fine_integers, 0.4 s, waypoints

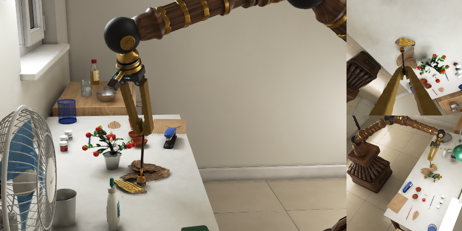R 1046 125 184, -16 -39 -91, 92 -40 0, 4. Camera 1063 1438 598, -8 -96 -28, -100 8 0
104635,12467,18359,23883,15655,-5208,413

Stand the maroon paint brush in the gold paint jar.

103960,10982,17148,24568,16097,-3907,0
